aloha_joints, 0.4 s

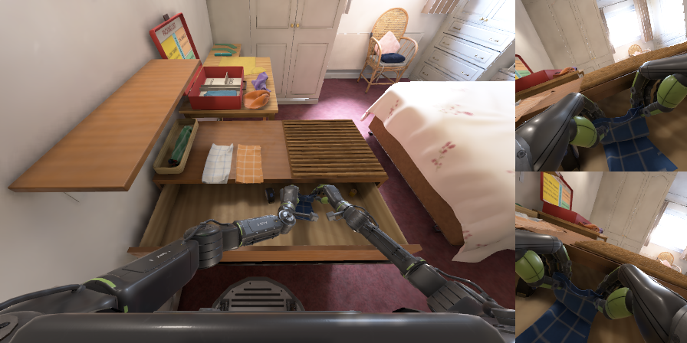R joints 10 41 -35 75 -1 5 64, 529 -271 621, 44 39 -81, 88 1 48, 0, tips 15 40 123, 21 55 125, 4 56 125, -13 55 121, -28 52 109. L joints 39 -12 -88 43 -42 -43 126, 528 -183 619, 44 -37 -81, -88 0 -48, 0, tips 16 -43 122, 22 -57 125, 4 -57 124, -12 -52 122, -27 -54 109. Torso joints 344. Base. Head 0 50. Camera 98 -3 1308, 64 0 -77, 0 -100 0
[0.673, -0.207, -1.533, 0.759, -0.741, -0.750, 2.197, 0.00, 0.016, -0.043, 0.122, 0.022, -0.057, 0.125, 0.004, -0.057, 0.124, -0.012, -0.052, 0.122, -0.027, -0.054, 0.109, 0.177, 0.712, -0.616, 1.305, -0.021, 0.082, 1.122, 0.00, 0.015, 0.040, 0.123, 0.021, 0.055, 0.125, 0.004, 0.056, 0.125, -0.013, 0.055, 0.121, -0.028, 0.052, 0.109, 0.344, 0.000, 0.000, 0.000, 0.000, 0.873]

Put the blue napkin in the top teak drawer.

[0.680, -0.214, -1.546, 0.734, -0.613, -0.708, 2.150, 0.00, 0.018, -0.057, 0.116, 0.021, -0.046, 0.121, 0.004, -0.052, 0.122, -0.012, -0.052, 0.122, -0.027, -0.054, 0.109, 0.237, 0.751, -0.744, 1.295, 0.021, 0.025, 1.182, 0.00, 0.016, 0.046, 0.121, 0.021, 0.051, 0.123, 0.004, 0.053, 0.124, -0.013, 0.055, 0.121, -0.028, 0.052, 0.109, 0.343, 0.000, 0.000, 0.000, -0.002, 0.874]
